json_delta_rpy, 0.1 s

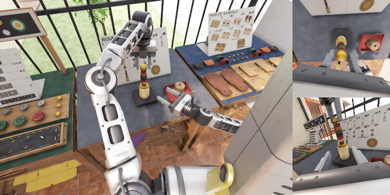R 473 111 136, 64 76 0, 76 -64 0, 66. L 559 214 239, 0 0 -100, 5 -100 0, 44. Base. Camera 16 188 666, 63 2 -77, 1 -100 -1

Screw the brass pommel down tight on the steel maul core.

{"left": {"rotation": {"roll": 0.0, "pitch": 0.0, "yaw": 11.3}}}
